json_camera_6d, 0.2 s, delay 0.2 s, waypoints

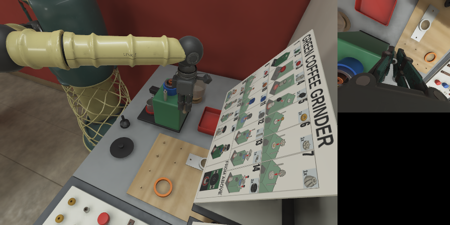R 64 -28 698, 2 67 75, -25 73 -64, 9. Camera 1491, -2 -66 -75
{"arm": {"position": [0.064, -0.028, 0.698], "rotation": [0.969, 0.169, -0.179, -0.245, 0.727, -0.642], "gripper": 0.009}}

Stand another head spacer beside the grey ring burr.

{"arm": {"position": [0.063, -0.128, 0.706], "rotation": [0.951, 0.221, -0.217, -0.309, 0.716, -0.626], "gripper": 0.000}}
